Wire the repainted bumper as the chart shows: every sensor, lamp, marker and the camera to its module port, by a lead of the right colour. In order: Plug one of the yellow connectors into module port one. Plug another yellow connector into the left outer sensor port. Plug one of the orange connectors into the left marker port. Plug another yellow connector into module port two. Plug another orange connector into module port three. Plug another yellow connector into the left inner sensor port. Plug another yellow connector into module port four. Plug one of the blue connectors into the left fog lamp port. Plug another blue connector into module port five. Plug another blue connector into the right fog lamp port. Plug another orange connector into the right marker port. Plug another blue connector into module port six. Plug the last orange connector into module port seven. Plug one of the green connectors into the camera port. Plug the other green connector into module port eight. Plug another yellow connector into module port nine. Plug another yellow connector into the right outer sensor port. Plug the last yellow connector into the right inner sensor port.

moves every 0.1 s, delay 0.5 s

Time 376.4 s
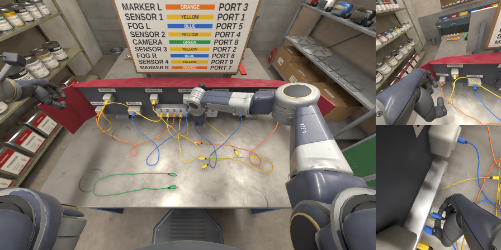C552 R508641369448577537582557497002t517534605i518558607m507545563r490543555l478542551e574562313 L390583338533593519551500414015t518474606i517431607m506456574r490459566l478460559e379583243 E500552

R501497510t503517490
Ri504482489
R502497505
R502499499
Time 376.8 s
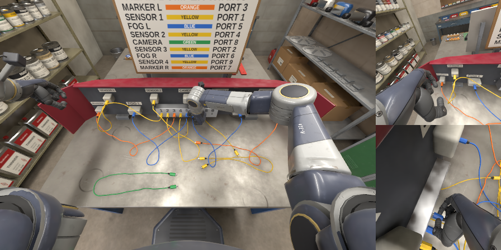C552 R508642371448577537582557497002t517535605i519558607m507545563r490543556l478542551e572563314 L390583338533593519551500414015t518474606i517431607m506456574r490459566l478460559e379583244 E500552

R503499496
R503500495
R502500498t503516491i504483490
R501499500t502513493i503486492r499500499
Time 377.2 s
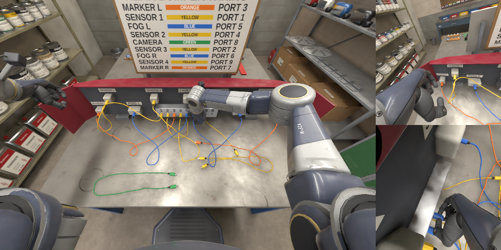C552 R508641372448577538582557497001t516536604i518559607m507545563r490543556l478542551e572563314 L390583338533593519551500414015t518474606i517431607m506456574r490459566l478460559e379583244 E500552

Rt502515491i503485490
Rt502511494i503488493m500501499
Rt501507496i501492495
Rt501508496i499490494
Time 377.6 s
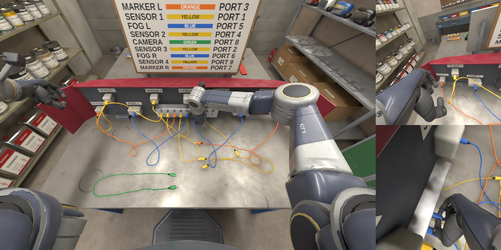C552 R508641371448576538582558497002t517535605i518558607m507545563r490543556l478542551e574562312 L390583338533593519551500414015t518474606i517431607m506456574r490459566l478460559e379583242 E500552

Rt501510495i497488493m500500501
Rt502509495i501489494
Rt502505498i502493497m500499500
R501500498t501502499i501498499m500500499
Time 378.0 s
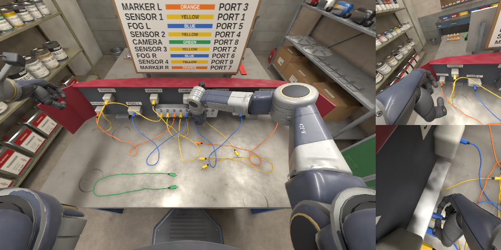C552 R508642371448577537582557497002t518535605i524559608m506545562r489543555l478542551e573562313 L390583338533593519551500414015t518474606i517431607m506456574r490459566l478460559e379583243 E500552

R501500497t500499500i500501500
Rt500498500i500502500
Rt500497500i500503499
Rt500496500i500504499
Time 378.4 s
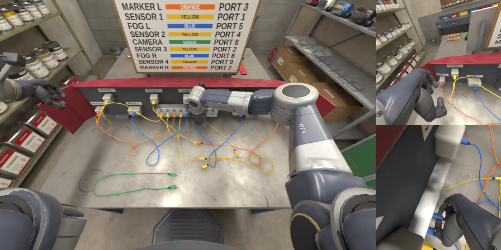C552 R508641371448576538582557497002t516535605i518558608m506546563r489543555l478542551e573562313 L390583338533593519551500414015t518474606i517431607m506456574r490459566l478460559e379583243 E500552

Rt500492501i499507500m500499505r500498504l500498504
Rt500495501m500498508r500499503l500499503
R501499499i499503500m500500507r500498506l501498506
Rt501500500i499501500m500500506l501500503
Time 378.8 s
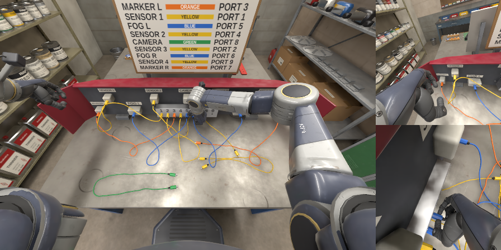C552 R508641371448576538582557497006t516533606i519561608m506546562r489543555l478542551e574562313 L390583338533593519551500414015t518474606i517431607m506456574r490459566l478460559e379583242 E500552

Rm500499505r500500502l500500503e501507499
Rr500500502l500500502e503515498
Re504518497
R503498498r500500502
